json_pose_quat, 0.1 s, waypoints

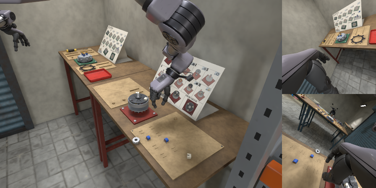R 164 -463 136, 0 5 -100, -46 89 4, 16, tips 15 24 124, 22 68 126, 5 44 74, -11 40 66, -27 38 59. L 593 425 260, 0 0 -100, -100 0 0, 96, tips 15 12 123, 26 -105 124, 5 -106 125, -16 -106 122, -40 -102 103. Base. Camera -541 -424 594, 86 5 -50, 6 -100 0
{"right": {"position": [0.164, -0.463, 0.136], "rotation": [0.006, -0.234, 0.972, 0.024], "gripper": 0.016, "thumb": [0.015, 0.024, 0.124], "index": [0.022, 0.068, 0.126], "middle": [0.005, 0.044, 0.074], "ring": [-0.011, 0.040, 0.066], "little": [-0.027, 0.038, 0.059]}, "left": {"position": [0.593, 0.425, 0.260], "rotation": [0.000, 0.707, -0.707, 0.000], "gripper": 0.096, "thumb": [0.015, 0.012, 0.123], "index": [0.026, -0.105, 0.124], "middle": [0.005, -0.106, 0.125], "ring": [-0.016, -0.106, 0.122], "little": [-0.040, -0.102, 0.103]}, "base": [0.000, 0.000, 0.000]}

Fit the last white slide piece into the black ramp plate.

{"right": {"position": [0.090, -0.515, 0.119], "rotation": [-0.053, -0.378, 0.924, -0.015], "gripper": 0.017, "thumb": [0.014, 0.024, 0.124], "middle": [0.005, 0.043, 0.073], "ring": [-0.011, 0.040, 0.065], "little": [-0.027, 0.038, 0.058]}, "left": {"position": [0.592, 0.425, 0.260]}}
